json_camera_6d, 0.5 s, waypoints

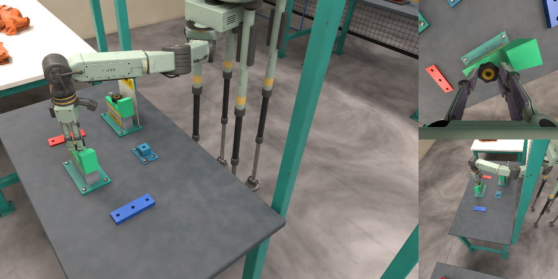R -418 1 1053, -3 77 64, 15 63 -76, 40. Base. Camera 1632, 3 -77 -63
{"arm": {"position": [-0.418, 0.001, 1.053], "rotation": [0.989, -0.068, 0.133, 0.146, 0.633, -0.761], "gripper": 0.040}, "base": [0.000, 0.000, 0.000]}

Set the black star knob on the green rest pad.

{"arm": {"position": [-0.418, 0.011, 1.061], "rotation": [0.990, -0.068, 0.124, 0.139, 0.632, -0.762], "gripper": 0.028}, "base": [0.000, 0.000, 0.000]}
